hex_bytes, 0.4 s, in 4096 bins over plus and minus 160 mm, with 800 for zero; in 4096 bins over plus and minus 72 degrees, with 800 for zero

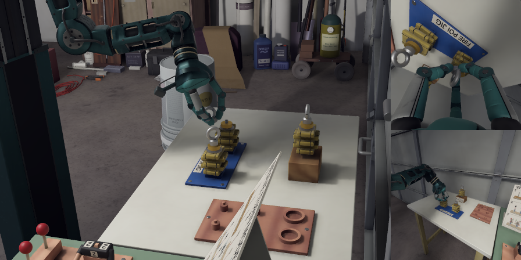R 12 535 1242, 36 93 -8, 22 0 98, 14, tips 0 -15 152, 13 7 152, -15 8 152. Base. Camera 647, -2 42 91, 100 5 0

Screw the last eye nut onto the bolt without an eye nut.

6FE8887CC79E8A538AFFC800800800800800800800800800800800800
